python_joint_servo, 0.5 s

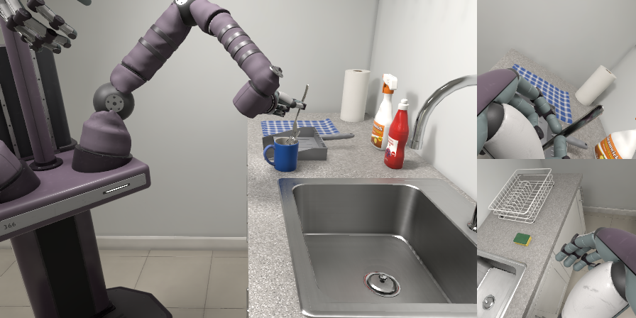R joints -34 -11 12 111 -31 57 111, 460 -17 1386, 22 72 -66, 75 -56 -36, 114, tips 15 -24 137, 21 109 141, 4 109 141, -13 110 136, -28 111 118. L joints 66 22 49 110 69 -97 26, 417 643 1122, 40 86 -32, 91 -42 0, 0, tips 17 -31 122, 17 -50 123, 7 -37 68, -9 -35 59, -23 -35 53. Torso joints 576. Camera 1041 -229 1383, -67 63 -39, 69 72 -1
right.servo_j([-0.585, -0.196, 0.218, 1.938, -0.548, 0.991, 1.932])
right.gripper.move(0.114)
right.move_thumb(0.015, -0.024, 0.137)
right.move_index(0.021, 0.109, 0.141)
right.move_middle(0.004, 0.109, 0.141)
right.move_ring(-0.013, 0.110, 0.136)
right.move_little(-0.028, 0.111, 0.118)
left.servo_j([1.153, 0.381, 0.853, 1.919, 1.204, -1.687, 0.456])
left.gripper.move(0.000)
left.move_thumb(0.017, -0.031, 0.122)
left.move_index(0.017, -0.050, 0.123)
left.move_middle(0.007, -0.037, 0.068)
left.move_ring(-0.009, -0.035, 0.059)
left.move_little(-0.023, -0.035, 0.053)
torso.move(0.576)

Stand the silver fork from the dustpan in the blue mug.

right.servo_j([-0.585, -0.196, 0.218, 1.937, -0.548, 0.991, 1.932])
left.servo_j([1.131, 0.554, 0.807, 1.941, 1.092, -1.764, 0.585])
left.move_thumb(0.017, -0.035, 0.120)
left.move_index(0.018, -0.046, 0.121)
left.move_ring(-0.009, -0.035, 0.060)
left.move_little(-0.023, -0.035, 0.054)
